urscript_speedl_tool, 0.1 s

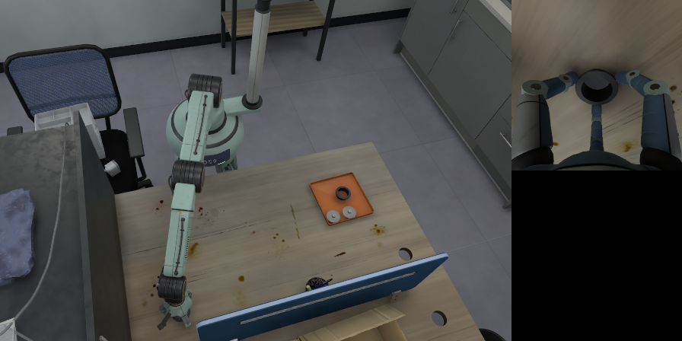R -177 1493 408, 1 100 -3, -54 3 84, 62, tips 0 -39 146, 34 19 146, -35 20 146. Base. Camera 2262, 5 82 57, 100 -6 0

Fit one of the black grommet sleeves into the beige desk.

speedl(in_tool([0.000, 0.000, 0.000, 0.00, 0.00, 0.00]), a=5)
rq_move(135)
set_thumb([0.000, 0.000, 0.000])
set_index([0.000, 0.000, 0.000])
set_middle([0.000, 0.000, 0.000])
set_base([0.000, 0.000, 0.00])
